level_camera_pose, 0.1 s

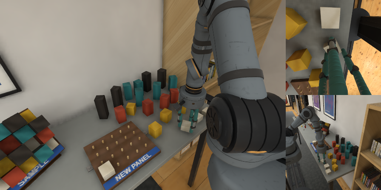R 182 530 493, 0 100 0, 98 0 -17, 51. Base. Camera 557, -3 57 82, 100 5 0
R546632373500600500598500483051 B500500500

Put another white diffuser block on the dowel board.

R545632373500600500599500483032
